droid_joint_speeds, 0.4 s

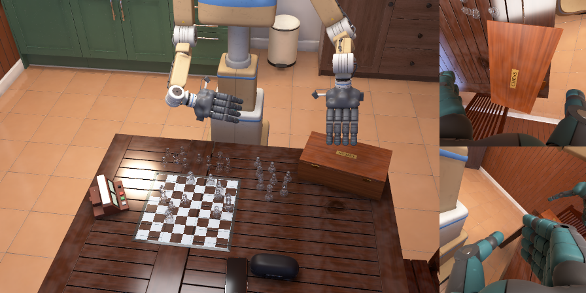R joints 2 -1 71 66 -95 -58, 319 17 126, -21 91 -35, 72 38 58, 39, tips 0 -34 181, 43 31 184, 14 31 184, -14 31 184, -43 31 184. L joints 8 36 96 28 -88 -1, 502 468 205, 27 13 -96, -96 13 -25, 156, tips 0 123 161, 43 -122 166, 14 -122 166, -14 -122 166, -43 -122 166. Torso joints 701. Camera 1947 221 1353, -74 -12 -66, -14 99 -2

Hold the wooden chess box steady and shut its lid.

[0.01, 0.00, -0.01, 0.00, 0.00, 0.00, 0.75, 0.000, 0.000, 0.000, 0.000, 0.000, 0.000, 0.000, 0.000, 0.000, 0.000, 0.000, 0.000, 0.000, 0.000, 0.000, -0.11, 0.03, 0.21, -0.06, 0.06, 0.09, 0.00, 0.000, 0.000, 0.000, 0.000, 0.000, 0.000, 0.000, 0.000, 0.000, 0.000, 0.000, 0.000, 0.000, 0.000, 0.000, 0.000]
